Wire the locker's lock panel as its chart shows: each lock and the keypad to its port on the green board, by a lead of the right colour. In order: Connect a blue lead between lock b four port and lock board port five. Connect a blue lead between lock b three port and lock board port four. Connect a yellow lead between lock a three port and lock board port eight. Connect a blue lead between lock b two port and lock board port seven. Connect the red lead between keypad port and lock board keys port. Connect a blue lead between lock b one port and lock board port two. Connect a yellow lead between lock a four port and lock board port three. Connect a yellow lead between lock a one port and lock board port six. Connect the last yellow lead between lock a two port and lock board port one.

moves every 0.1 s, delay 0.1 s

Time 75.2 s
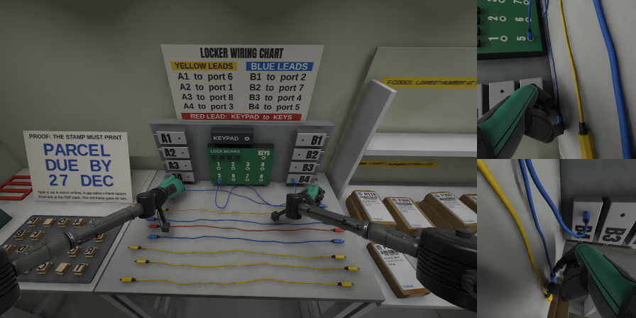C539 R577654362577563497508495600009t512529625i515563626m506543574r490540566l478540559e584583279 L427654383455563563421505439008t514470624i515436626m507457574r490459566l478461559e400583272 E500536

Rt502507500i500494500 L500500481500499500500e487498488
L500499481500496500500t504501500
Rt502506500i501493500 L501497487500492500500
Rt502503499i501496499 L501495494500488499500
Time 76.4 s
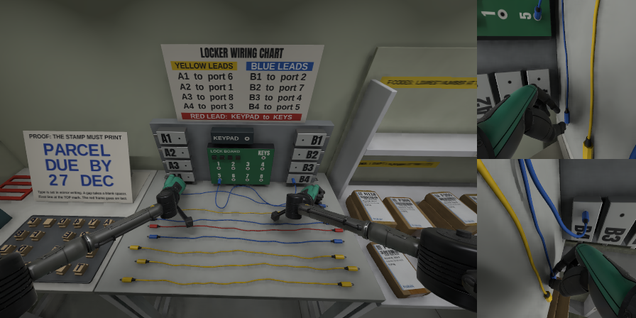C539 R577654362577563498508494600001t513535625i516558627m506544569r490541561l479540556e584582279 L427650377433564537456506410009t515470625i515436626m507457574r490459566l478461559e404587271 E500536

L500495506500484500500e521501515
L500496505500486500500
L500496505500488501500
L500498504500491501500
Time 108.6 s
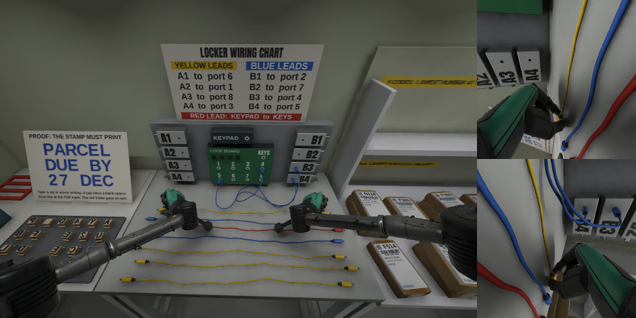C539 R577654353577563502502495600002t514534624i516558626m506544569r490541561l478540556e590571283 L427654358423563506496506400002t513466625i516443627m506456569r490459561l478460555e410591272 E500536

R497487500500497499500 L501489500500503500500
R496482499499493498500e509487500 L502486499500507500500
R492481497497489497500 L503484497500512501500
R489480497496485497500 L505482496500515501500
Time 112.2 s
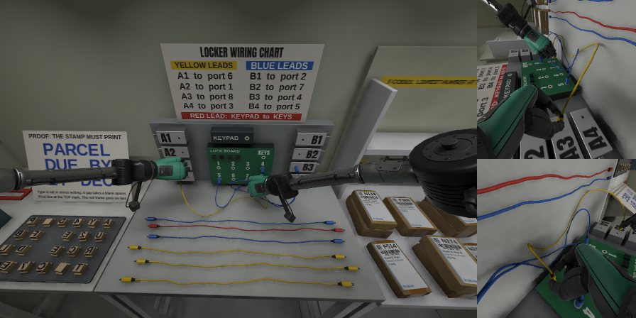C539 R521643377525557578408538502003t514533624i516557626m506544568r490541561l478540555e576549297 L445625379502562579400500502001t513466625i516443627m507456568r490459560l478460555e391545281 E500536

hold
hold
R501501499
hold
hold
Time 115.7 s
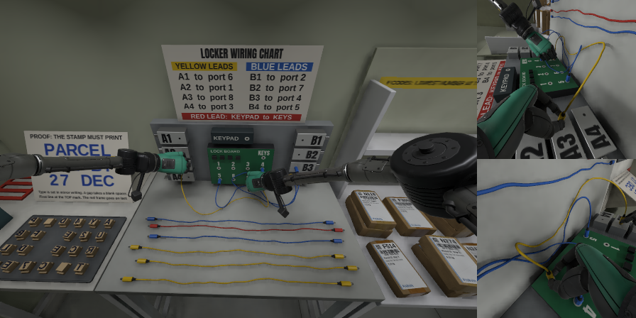C539 R520643384530556578408537509000t515535624i517555625m506545563r490543556l478542551e571551299 L445625385504567574400500504001t514465625i517444626m507455563r490457556l478458551e398544288 E500536

R501502496 L500501497
hold
R501502497 Lt501488497i501512496
Lt502490497i501511496
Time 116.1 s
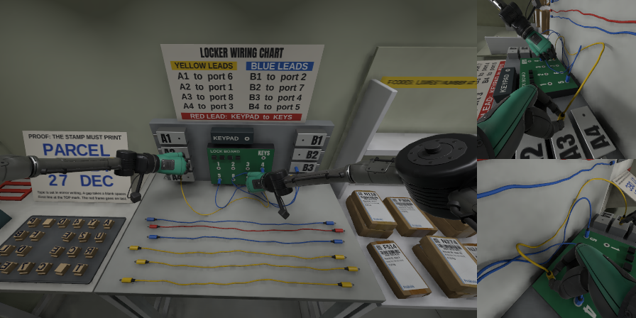C539 R520643382530555578408537509000t514535624i517555625m506545563r490543556l478542551e572551297 L445625383503567575400500504001t513465625i517444626m507455563r490457556l478458551e396543286 E500536

Lt502489497i501512496
R500500500500500500500 Lt503487496i502514495
Lt503486496
Lt503487496
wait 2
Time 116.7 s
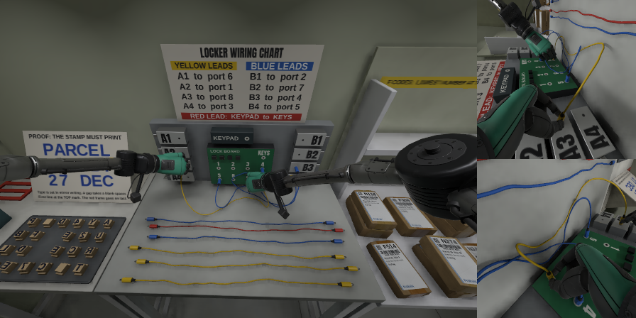C539 R520643382530555578408537509000t514535624i517555625m506545563r490543556l478542551e572551297 L445625383503567575400500504001t513465625i516444626m507455563r490457556l478458551e396544286 E500536

R500499500
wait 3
Lt502491498i501509497
Rt501505498i500496498m500500502r500499502l501500501 Lt500498499i500502499
Rt501497500i499505500m500499507r500498506l501499503 Lt500501500i500499500
Rt501493500i498509500l501498508 Lt500501500i500499500
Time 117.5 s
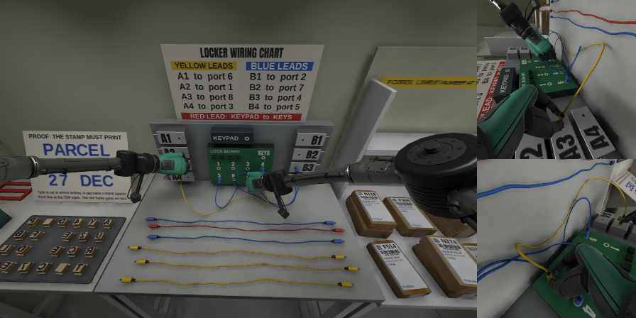C539 R520643383530555578408537509000t514535624i516555625m506545564r490542557l478542551e572551297 L445625383503567575400500504002t512466625i516443626m507455563r490457556l478458551e396544286 E500536

Rt501493500i499510500r500499508 Lt501502500i500498500
Ri499507500m500500502r500499506 Lt501502500i500498500
R500500500t500498500i499503500m500500502r500499505 Lt502506499i499493499m500500502r500501502l500501501
Rm500500502r500500504 Li499493499m500500504r500501504l501502505
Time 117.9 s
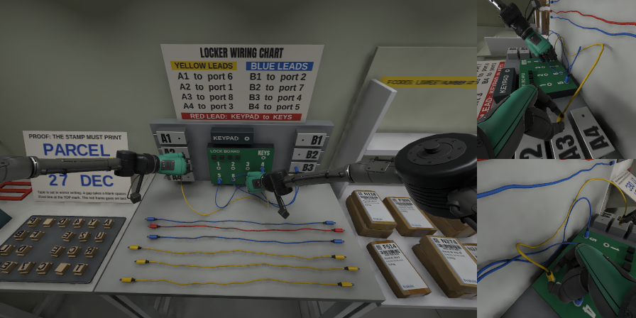C539 R520643383530555578408537509011t515529624i515565625m506544570r490540566l479540559e572551297 L445626383503567574400500504005t513468625i516441626m507455563r490457556l478458551e396544286 E500536

Ri500499500m500500502 Lt501503499m500502505r500501503l500501503
Ri500499500m500500502 Lt501500500i500498500m500501508r500501506l501502504
R500500499 Ll501502503
R501502497500499500500m500500502r500500499l500499501 Lm499500505r500501505
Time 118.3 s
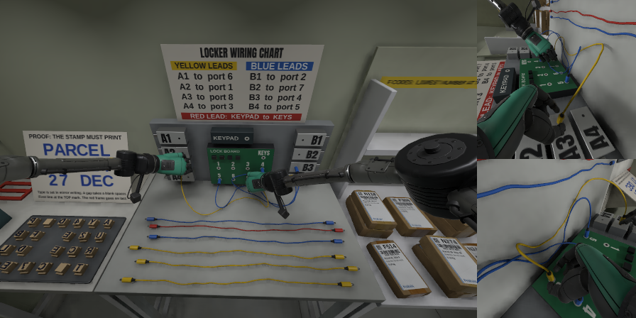C539 R520643383530555578408537509012t515528624i515565625m507544572r490540569l479540559e572551297 L445625383503567574400500504011t514472624i515434625m507457570r490459562l478460556e396544286 E500536

R502503496500498500500 Lr500500502l500500502
R502502497500497500500r500500498 L500500499500499500500m500500502r500500502
R501500499500497500500 Lt501500500m500500501l500500501
R501500499500497500500 L500500499500499500500l500500501
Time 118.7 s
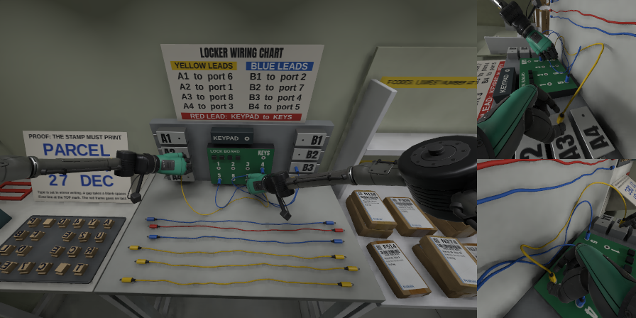C539 R520644381528555579407537506011t515528624i515565625m507544574r490540567l479539560e573552297 L445626383503567574400500503011t514472624i515435626m506457574r490460565l478461558e396544286 E500536

R501500499500497501500r500500499 L500500499
Rr500500499
hold
Rr500500499
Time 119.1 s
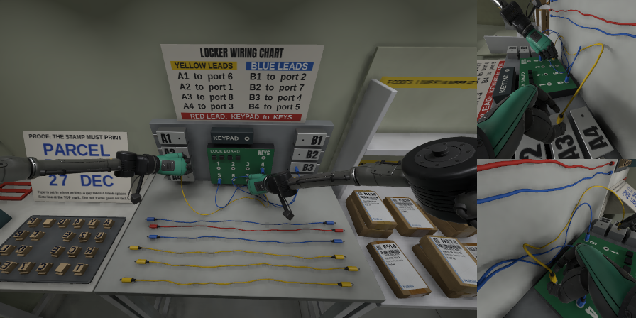C539 R520644381525555579407537503011t515528624i515565625m507544574r490540566l479539560e574552297 L445626383502567574400500503011t515472624i515435626m506457574r490460566l478461559e396544286 E500536

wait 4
R500499499
hold
R500499500
hold
hold
R501500499 L500500500t500499500i500502500
R501500498t500504500i500496500 L499500501t500495500i500505500
Li500506500
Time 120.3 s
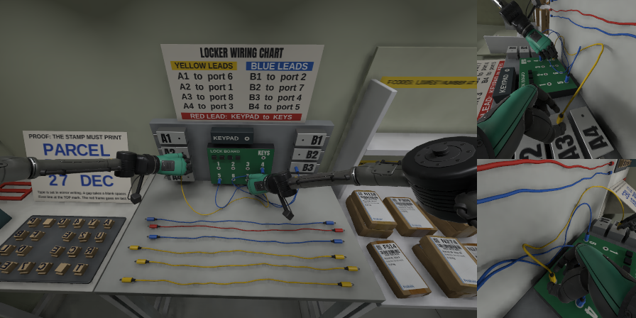C539 R520644381525555579407537503011t515528624i515565625m507544574r490540566l479539560e574552296 L445626383502567574400500503011t515471624i515435626m506457574r490460566l478461559e396544286 E500536

Rt500504500i500496500 L500500500t500496500i500506500
R501500500t500504500i500496500 Lt500496500i501506500
Ri500496500 Lt500496500i501506500
Rt500504500i500496500 Lt500499500i501503499
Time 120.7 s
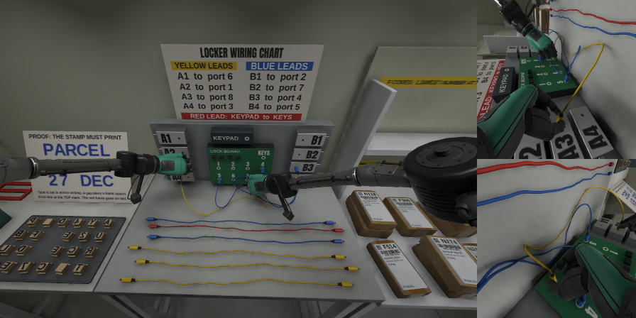C539 R521644381525556579407537503005t515532624i516560625m507544574r490540566l479539560e575552296 L445626383502567575400500503003t515467624i516441626m506457574r490460566l478461559e396544286 E500536

Rt500501500i500499500 Lt501496499i501506498m500500498r500500498l501499499
Rt501505499i501495499m500499498r500500498l500501498 Lm500500497r500500497l501499498
R500499500t501509497i502490497m500500497r500500497l501500497 Lt501492497i501509497m500500497l501499497
Rt501514496i502486495l501500497 L500499500t501488496i502513495m500500497r500500497
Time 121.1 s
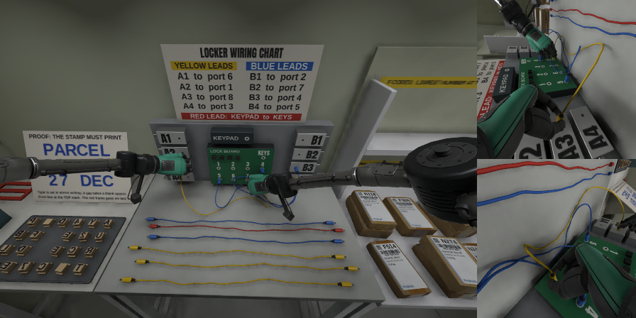C539 R521644381525556579407537503003t515534624i516559626m507544574r490540566l478539560e575552296 L445626383502567575400500503002t515466625i516442626m506457572r490459564l479461558e396544286 E500536

R499498501i502486495m500500497r500500497l501501497 L500498500t501487496i502514495m500500497r500500497l500500498
R499498503t501514496m500500497r500500497l501501497 L501497502t501486496i502515495m500500497l500500498
R499498504m500500497 L500498504m500500497r500500497l500499498
R500498505i502486495m500500497r500500497l500500498 L500498505m500500497l501499498
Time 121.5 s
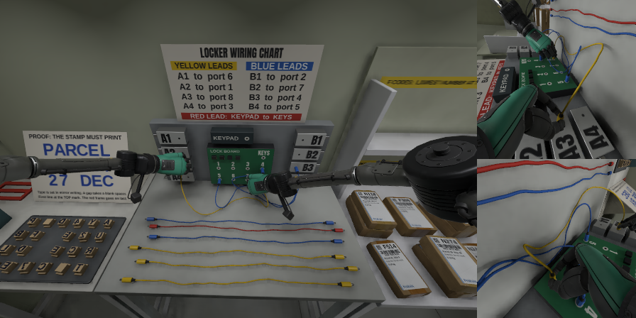C539 R520644381525556579407537503001t515535624i516557625m507544570r490540562l479540556e574552297 L445626383502567574400500503001t515466624i516443626m506456569r490460561l479460555e396544286 E500536

R501499507m500500497l500500498 L499499506m500500497r500499497l500499498
R501500508 L499499508
R501500510m500500497r500501497l500501498 L499500509m500500497r500499498l500499498
R502500511 L499500510
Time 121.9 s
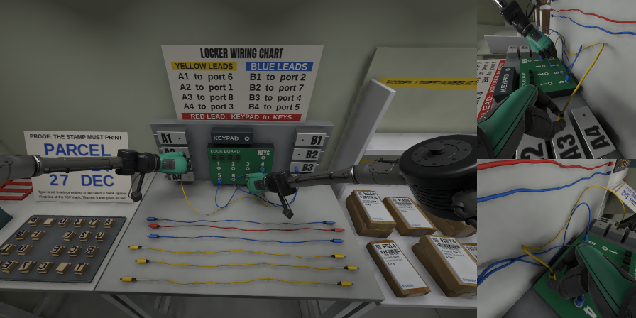C539 R520643382524556579407536503001t517535624i516557625m507544566r490540559l479540553e573552298 L445625385503567574400500503001t517466624i516444626m506456565r490459558l478459552e397544288 E500536

R502500510 L499501510
Rm500501498r499501499l500501499 Lm500499499r500499499l500500499
R502500506 L499500505
R502500504 L499501503
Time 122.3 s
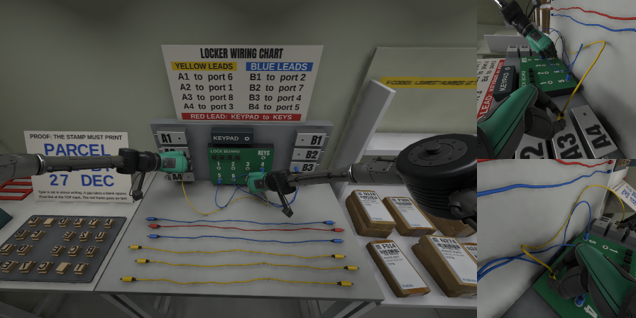C539 R520643384524556579407536503001t517535625i516557625m507545564r490541557l478541551e572552298 L445625386503567574400500503001t517466624i516444626m506456563r490458557l478458551e398544288 E500536

R501500501r500501499 L499501500t498487495r499499499
R501500499 L499501498
R501500498 L499500497
R501500498
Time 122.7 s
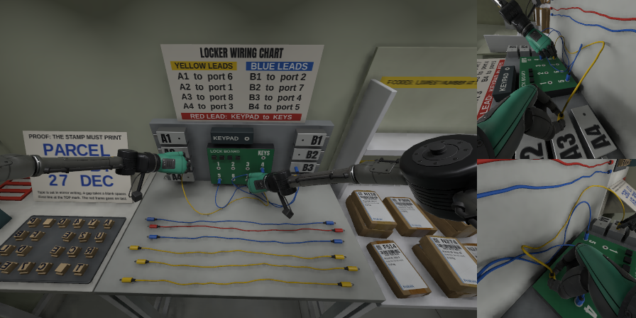C539 R520643382525556579407537503002t516535625i516557625m507545563r490542556l478542551e573551297 L445625385502567574400500503001t516466624i516443626m506455563r490457556l478458551e397544287 E500536

Lt499490497i502510496
Lt500489497i502512496
Lt500488496i502513495
Rt501515495 Lt501487496i503514495
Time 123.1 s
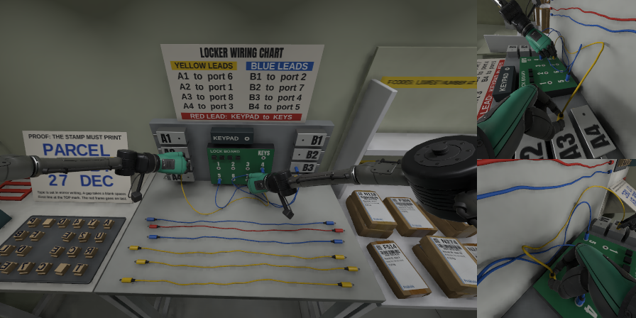C539 R520643382525556579407537503002t515535624i516557626m507545563r490542556l478542551e574552297 L445625384502567575400500503001t515465624i516443626m506455563r490457556l478458551e397544286 E500536

Rt501512496i502488496m500499501r500500501l500500501 Lt500494498i501507498
Rt500505498i501496498m500498504r500499504l500500503 Lt500501500i500499500
Rt500497500i500504500m499500506r500497505l501498506
Rt500495500i500506500m499499509r500499505l501498507 Lt500502500i500498500
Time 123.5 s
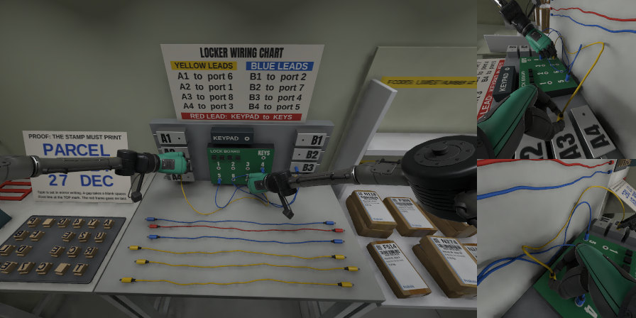C539 R520643382525556579407537503002t515534624i516558626m507544565r490542558l478542553e574552297 L445625384502567574400500503003t515466624i516441626m506455563r490457556l478458551e397544286 E500536

Rt500495500i499506500r500499504 Lt500502500
Rr500500504l500499503 Lt500503500i499497500
Rt500499500i499501500m500500502r500500505 Lt500504500i499495499m500499503r500501502l500501501
Rr500500505 Lt500502500m500500505r500502506l501502505
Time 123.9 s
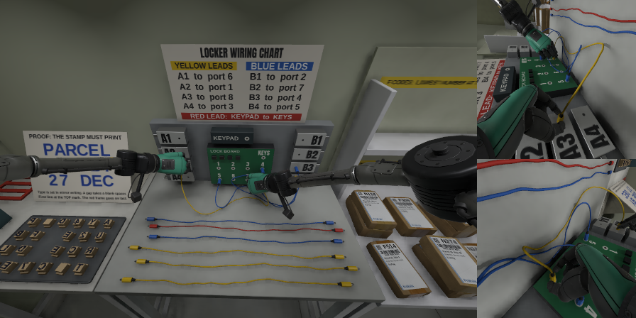C539 R520643382525556579407537503009t515530624i515564626m506543573r490540564l479539559e574552297 L445625384502567575400500503007t514469624i516439626m506455563r490457556l478458551e397544286 E500536

Rr500500505 Lm500503506r500501504l500501504
Li500499500m500502506r501502504l501501506
R500498497 L500499497m500499504r501502504
R499496492 L500497492m500499504l501501504
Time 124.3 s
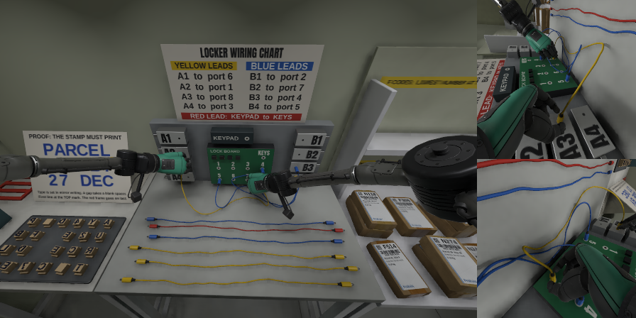C539 R520643382525555579407537503009t515530624i515564626m506543574r490540569l479539559e574552297 L445625384502567574400500503009t514471624i515436625m506457570r490460561l478460556e397544286 E500536

R498492483r500500499 L500493484r500500502l500500502
R498486472r500500498 L500490475500499500500r499500502
R497482465501504501500 L501490470501494499500m500500501r499499501l500500501
R498480463502510502500r500500498 L502492471501487499500r500499501
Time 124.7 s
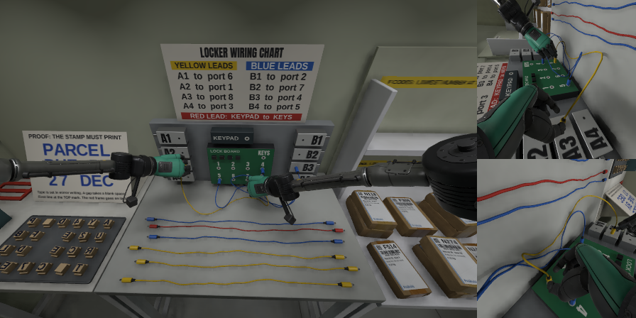C539 R520639373525555579407537504009t515530624i515564626m506543574r490540568l479539559e579549295 L445622376501567575400500502010t514471624i515436625m507456573r490461565l478461559e392541282 E500536

R499481465503516503500r500500498e517500492 L503494474501482499500r500499501
R500481468503519504500 L503495475500481500500
R504484473504520504500 L501496475500481500500
R511488476504520504500 L499496477501481500500
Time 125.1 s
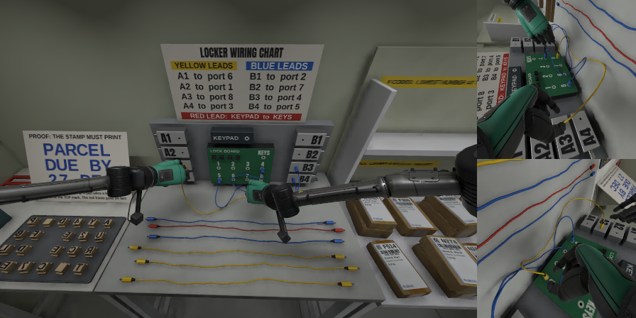C539 R520632361537554576408532522009t515530624i515564626m506543574r490540567l479539559e587549292 L445620367486566574402501481010t514471624i515436625m507456574r490460566l479461560e382546271 E500536

R520492482504520504500 L497498479501480500500
R528496487504520505500 L495499481501480500500
R533499492504521505500e511507491 L491502485501480500500
R535501494504521504500e510506492 L487506488501480500500
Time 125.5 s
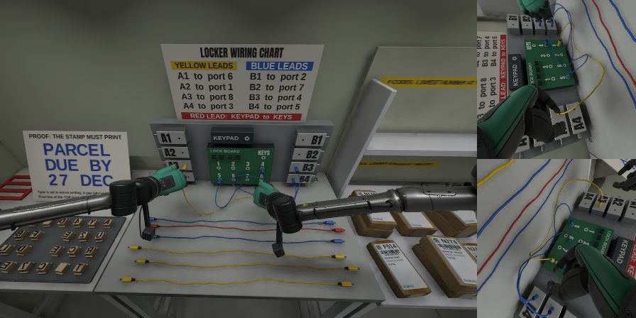C539 R528628353553553566416524548009t515530624i515564626m506543574r490540566l479539559e592552288 L443619358467565568411501455010t514471624i515436625m507456574r490460566l479461560e379553264 E500536

R535501494504520504500e510506491 L484508490501480500500
R535502494504520504500e511507490 L482510491501480500500
R537500495504520504500e511505490 L480510493501481500500
R537501494504520504500e510504491 L480512493501481500500
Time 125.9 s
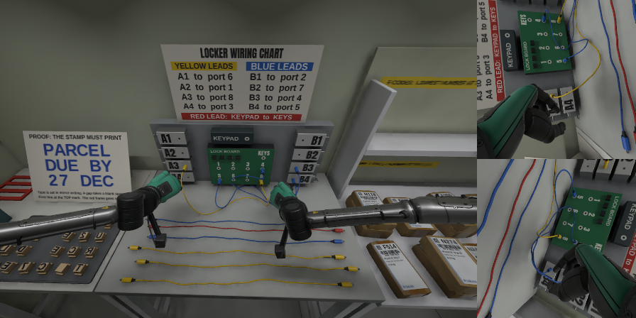C539 R544629349568554550434515574009t515530624i515564626m506543574r490540566l479539559e597555284 L435623353448565555429503430010t514471624i515436625m507456574r490460566l479461560e379556264 E500536

R536500495504520504500 L480512494501480501500
R536499495504520504500 L480511495501480501500
R537500495504520504500 L481512495501480500500
R537500495504520504500 L483513495501480500500
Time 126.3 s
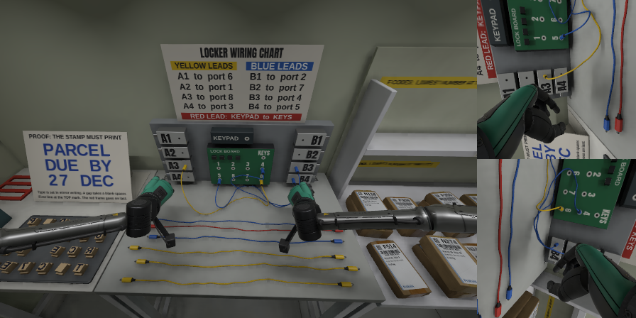C539 R558629347575556535453507588009t515530624i515564626m506543574r490540566l479539559e601556280 L427627350436564542448503415010t514471624i515436625m507456574r490460566l479461560e381560266 E500536

R535503495504520504500 L486515496501480500500
R533505496504520504500e504502495 L489518498500481500500
R526512497504520504500e497506501 L493521500500481500500
R518519500504520505500e490512506 L497523502501480500500
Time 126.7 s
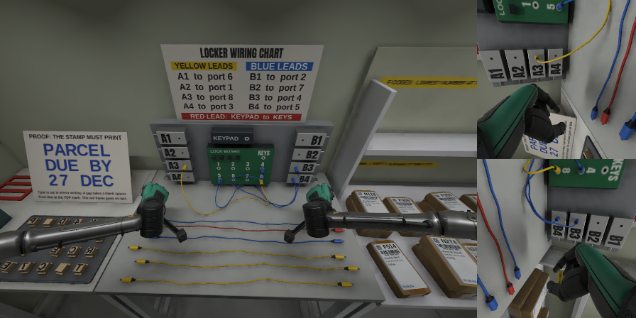C539 R574631344579560514483499598009t515530624i515564626m506543574r490540566l479539559e604558276 L420634348426564521476505403010t514471624i515436625m507456574r490460566l479461560e386565269 E500536

R509529500503516504500e485518508 L499525502501483500500
R504533501502510502500 L500525501500488500500
R501529500 L500522500500494500500
R500521499 L500517500
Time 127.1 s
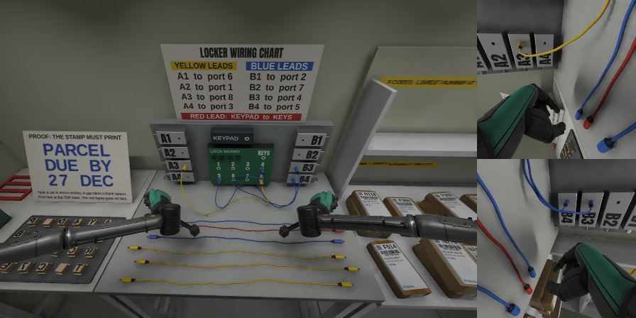C539 R577641343577563502502495600009t515530624i515564626m506543574r490540566l479539559e600564278 L420643348423564506496505400010t514471624i515436625m507456574r490460566l479461560e395573275 E500536

R499511499 L500510500
R500505499
R500501500
hold
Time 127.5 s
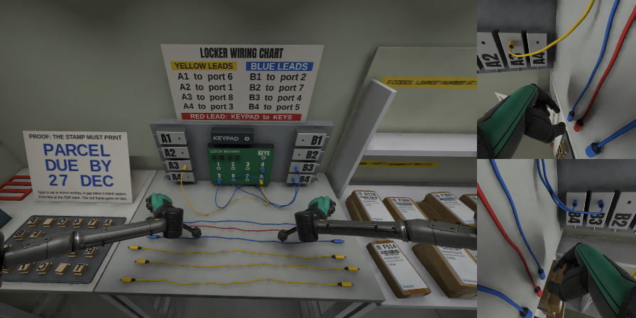C539 R577647343578563502502495600009t515530624i515564626m506543574r490540566l479539559e597567279 L420648348423564505498505400010t514471624i515436625m507456574r490460566l479461560e397575275 E500536

L500500500
R500500500
R500503500 L500503499
R500507501500501501500 L499506499
R500512501 L499512499
R500515501 L499515500500501501500e506504503
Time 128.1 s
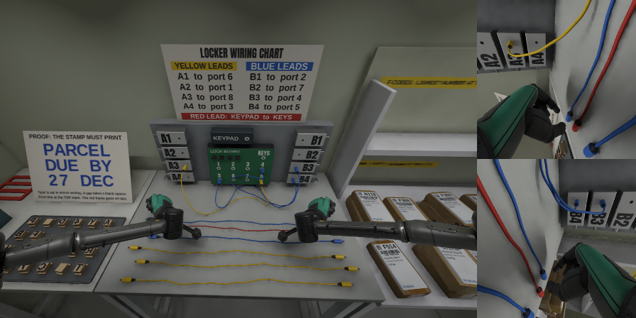C539 R577649343577563501503495600009t515530624i515564626m506543574r490540566l479539559e597568279 L420649348423564505498505400010t514471624i515436625m507456574r490460566l479461560e397576275 E500536

R500514500501500500500 L500514500
R500509500 L500508500t501500500
R500504500 L500504499
hold
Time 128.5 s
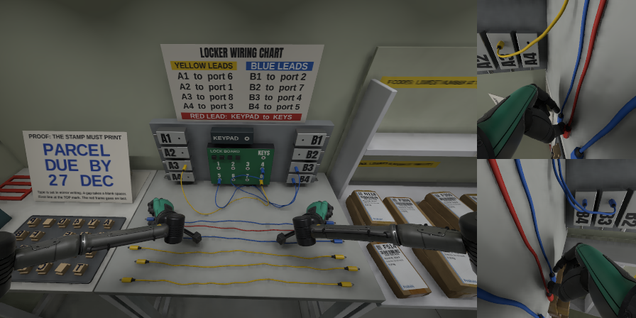C539 R577654344577564501503494600009t513530624i515564626m506543574r490540566l479539559e595570279 L420654348423563506497505400009t514470624i515436625m507456574r490460566l479461560e399577276 E500536

hold
Rt503500500i500499500
Rt503505500i501494500 Lt501496500i500505500
hold
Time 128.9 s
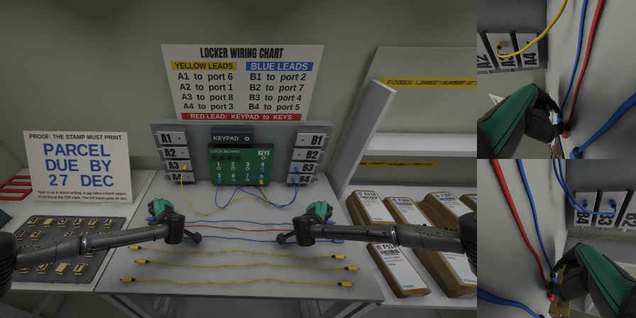C539 R577654344577564501503494600009t513530624i515564626m506543574r490540566l479539559e595571280 L420654348423563506497505400009t513469624i515436625m507456574r490460566l479461560e399577276 E500536

Ri501493500 Li501505500
Rt502505500i501493499 Lt502497500i501505500
Rt502505500i501492499 Lt502497501i501505500
Rt502501500i501495499 Lt502501500i500502499
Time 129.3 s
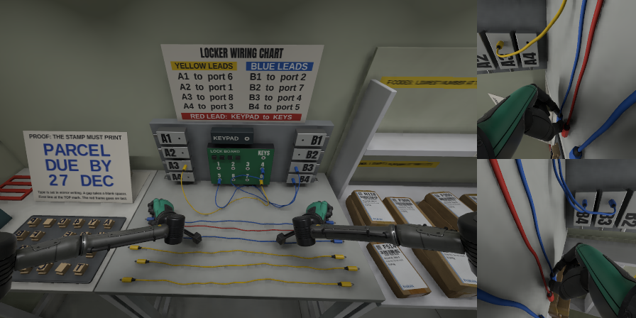C539 R577654344577564502503494600004t513533624i516560626m506543574r490540566l479539559e595571280 L419654348423563506497505400003t513466624i516440626m507456574r490460566l479461560e399577276 E500536

Rt502504499i501493498m500500498r500500498l500500499 Lt502497499i501505498m500500499r500500499l500500499
Rm500500497r500500497l501500498 Lm500500497r500500497l500500497
R501501499t502506499i501491498m500500497r500500497l501500497 Lt502496499i501505499
Ri501492498m500500497r500500497 Lm500500497r500500497
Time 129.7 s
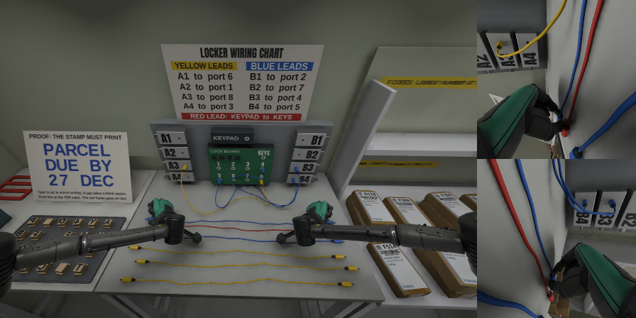C539 R577654344577564502503494600002t513534625i516558626m506543572r490540565l479539559e595571280 L419654348423563506497506400002t514466624i516441625m507456573r490460565l478461559e399577276 E500536

Lm500500497r500499498l501499498
Rt502506498m500500498r500501498l500501499
hold
hold
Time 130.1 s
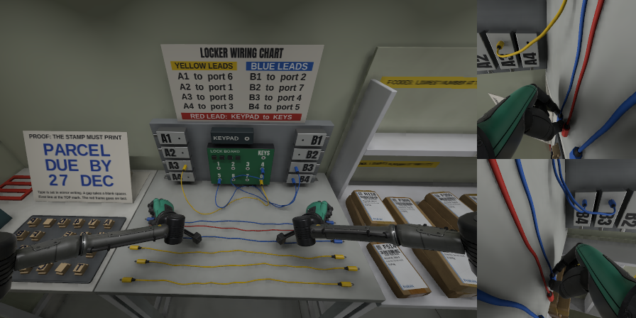C539 R577654344577564502503494600002t513534625i516557627m506544570r490540562l479539556e595571280 L419654348423563506497506400002t514466624i516442626m507456569r490459562l479460556e399577276 E500536

hold
R500498499 L500497500
R500493499 L501492500
R498487499499497500500e506490500 L504484500500502500500
